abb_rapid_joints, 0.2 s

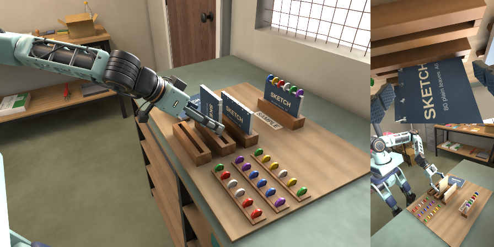R joints -79 94 -75 130 143 52 116, 570 70 82, 72 -9 -69, 11 99 -1, 122. Torso joints 432. Base. Camera 212 -377 457, 45 70 -56, 81 -58 -7
MoveAbsJ [-79.1,93.5,-75.2,129.9,143.2,52.2,116.4], vmax, fine, tool0;
g_MoveTo 121.7;
Set_torso [432.0];
Set_base [0.0,0.0,0.0];

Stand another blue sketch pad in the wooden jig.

MoveAbsJ [-72.4,97.7,-78.0,130.6,146.8,69.2,104.0], vmax, fine, tool0;
Set_base [0.0,0.1,0.0];
